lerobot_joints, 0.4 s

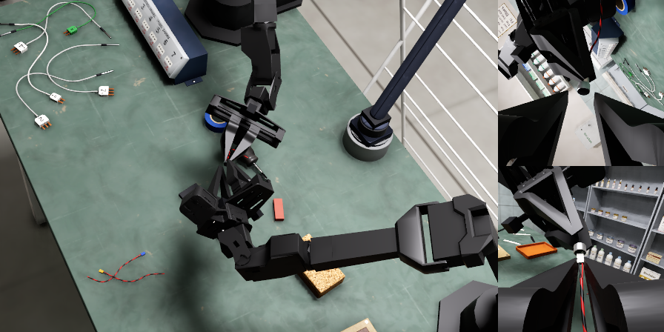R joints 68 19 117 -139 50 -41, 357 -12 166, 79 61 -6, 60 -76 23, 5. L joints 34 32 86 90 75 -67, 381 13 186, -35 -93 -12, 64 -15 -76, 20. Camera 817 582 1227, -37 -43 -82, -84 53 10
{"right_j1.pos": 67.9, "right_j2.pos": 18.7, "right_j3.pos": 117.2, "right_j4.pos": -138.8, "right_j5.pos": 50.3, "right_j6.pos": -40.9, "right_grip.pos": 7, "left_j1.pos": 34.2, "left_j2.pos": 32.2, "left_j3.pos": 85.7, "left_j4.pos": 90.3, "left_j5.pos": 75.0, "left_j6.pos": -67.5, "left_grip.pos": 30}

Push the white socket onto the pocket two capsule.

{"right_j1.pos": 68.2, "right_j2.pos": 19.7, "right_j3.pos": 116.0, "right_j4.pos": -128.4, "right_j5.pos": 52.4, "right_j6.pos": -32.6, "right_grip.pos": 0, "left_j1.pos": 30.5, "left_j2.pos": 29.9, "left_j3.pos": 85.9, "left_j4.pos": 86.9, "left_j5.pos": 77.5, "left_j6.pos": -64.9, "left_grip.pos": 30}
